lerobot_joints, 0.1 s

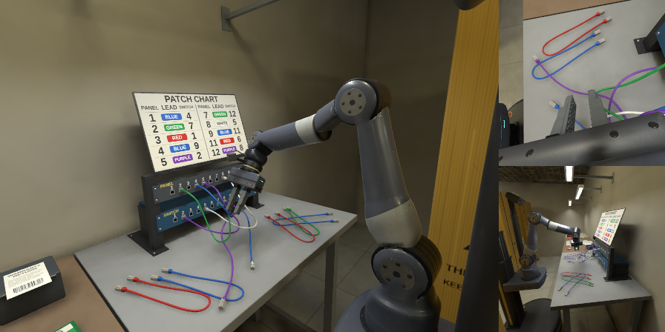R joints 4 23 82 36 78 -109, 501 97 1003, 4 57 -82, 99 8 10, 22. Torso joints 404. Base. Camera -25 585 1298, 66 -71 -22, -74 -68 -3
{"j1.pos": 4.0, "j2.pos": 23.5, "j3.pos": 82.0, "j4.pos": 35.9, "j5.pos": 77.5, "j6.pos": -109.0, "grip.pos": 20, "t1.pos": 403.9, "forward.pos": 0.0, "left.pos": 0.0, "turn_left.pos": 0.0}

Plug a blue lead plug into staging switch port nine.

{"j1.pos": 4.0, "j2.pos": 26.1, "j3.pos": 83.2, "j4.pos": 34.6, "j5.pos": 83.2, "j6.pos": -124.3, "grip.pos": 20, "t1.pos": 403.9, "forward.pos": 0.2, "left.pos": 0.0, "turn_left.pos": 0.0}
